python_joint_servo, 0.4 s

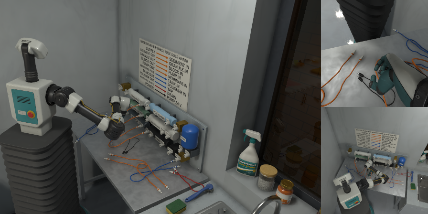R joints -4 60 120 78 -110 -57, 263 -411 936, -26 -46 -85, -12 89 -45, 6, tips 18 32 107, 18 62 108, 6 44 74, -10 40 66, -21 39 60. Torso joints 397. Base. Camera -1295 -1041 1970, 88 20 -44, 25 -97 5
arm.servo_j([-0.070, 1.054, 2.099, 1.364, -1.918, -0.994])
arm.gripper.move(0.006)
arm.move_thumb(0.018, 0.032, 0.107)
arm.move_index(0.018, 0.062, 0.108)
arm.move_middle(0.006, 0.044, 0.074)
arm.move_ring(-0.010, 0.040, 0.066)
arm.move_little(-0.021, 0.039, 0.060)
torso.move(0.397)
base.move(0.000, 0.000, 0.000)

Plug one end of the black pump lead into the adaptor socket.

arm.servo_j([-0.016, 1.061, 1.735, 1.626, -1.858, -1.456])
arm.move_thumb(0.018, 0.032, 0.106)
arm.move_index(0.018, 0.062, 0.107)
arm.move_middle(0.006, 0.043, 0.074)
arm.move_little(-0.021, 0.039, 0.059)
